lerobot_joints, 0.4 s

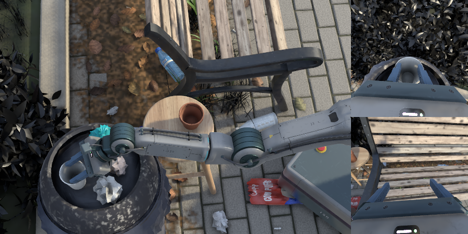R joints 23 14 93 41 -75 138, 706 -251 780, 61 43 -67, 67 -73 14, 110. L joints 62 48 35 1 -55 -156, 680 916 967, 41 68 -61, 86 -51 0, 44. Torso joints 635. Camera 111 1114 2511, 27 -31 -91, -76 -65 0
{"right_j1.pos": 23.2, "right_j2.pos": 14.4, "right_j3.pos": 93.3, "right_j4.pos": 40.5, "right_j5.pos": -75.1, "right_j6.pos": 137.8, "right_grip.pos": 100, "left_j1.pos": 62.0, "left_j2.pos": 48.0, "left_j3.pos": 35.2, "left_j4.pos": 1.4, "left_j5.pos": -55.1, "left_j6.pos": -155.6, "left_grip.pos": 40, "t1.pos": 635.5}

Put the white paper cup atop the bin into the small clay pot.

{"right_j1.pos": 23.2, "right_j2.pos": 14.4, "right_j3.pos": 93.3, "right_j4.pos": 40.5, "right_j5.pos": -75.1, "right_j6.pos": 137.8, "right_grip.pos": 100, "left_j1.pos": 69.8, "left_j2.pos": 48.1, "left_j3.pos": 36.8, "left_j4.pos": -1.2, "left_j5.pos": -62.1, "left_j6.pos": -159.7, "left_grip.pos": 45, "t1.pos": 635.5}
